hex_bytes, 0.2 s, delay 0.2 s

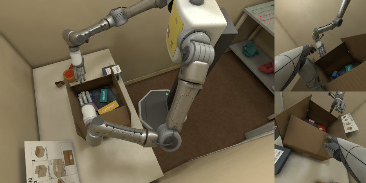R -360 884 687, -2 98 20, 12 20 -97, 39, tips 30 105 101, 29 155 104, 4 165 111, -19 156 105. L -250 852 371, -23 83 52, 34 56 -75, 104, tips 6 39 114, 25 -142 111, 6 -143 112, -12 -143 108. Base. Camera 1886, 2 87 49, 100 -2 0

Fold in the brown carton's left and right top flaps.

8258D08FE8008008009D780080080080080080080080080080080080080C7C79776B7806803004800800800800800800800800800800800800800800800
